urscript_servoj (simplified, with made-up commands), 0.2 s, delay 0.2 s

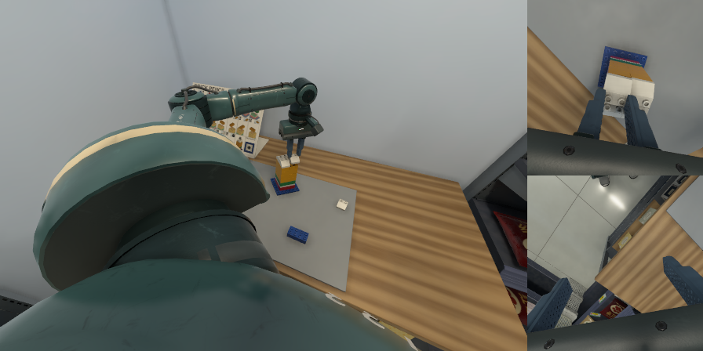R joints 112 35 -80 113 -63 103 -97, 346 -102 388, 0 0 -100, 0 100 0, 110. L joints 60 76 -58 91 83 -93 88, 429 479 181, 0 0 -100, -97 26 0, 24. Torso joints 500. Base. Head 60 43. Camera 70 72 573, 36 63 -69, 87 -50 0
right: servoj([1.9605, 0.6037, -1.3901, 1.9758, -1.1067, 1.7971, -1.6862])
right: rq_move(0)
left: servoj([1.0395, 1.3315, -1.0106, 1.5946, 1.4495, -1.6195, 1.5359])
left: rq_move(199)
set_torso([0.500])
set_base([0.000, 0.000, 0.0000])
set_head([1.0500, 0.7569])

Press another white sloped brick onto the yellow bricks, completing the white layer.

left: servoj([1.0300, 1.3348, -1.0143, 1.5930, 1.4477, -1.6056, 1.5345])
left: rq_move(254)
set_base([0.000, 0.000, 0.0002])
set_head([1.0478, 0.7568])
